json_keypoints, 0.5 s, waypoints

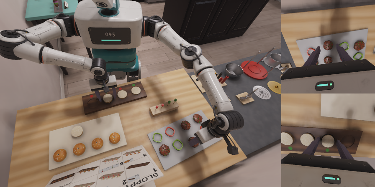R 349 -42 38, 0 0 -100, 20 -98 0, 74. L 629 417 67, 0 0 -100, 34 -94 0, 70. Base. Camera 774 89 736, -54 8 -84, 7 100 5
{"right": {"points": [348.9, -41.8, 157.9, 339.3, 4.0, 37.7, 357.9, -88.4, 38.0]}, "left": {"points": [629.3, 416.4, 187.4, 644.8, 374.2, 67.3, 614.2, 459.1, 67.4]}, "base": [0.0, 0.0, 0.000]}

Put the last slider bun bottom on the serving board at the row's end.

{"right": {"points": [382.1, -67.5, 203.3, 372.6, -21.3, 83.3, 391.1, -113.6, 83.2]}, "left": {"points": [628.6, 416.8, 187.7, 643.7, 374.5, 67.8, 614.4, 459.0, 67.7]}, "base": [0.0, 0.0, -0.001]}
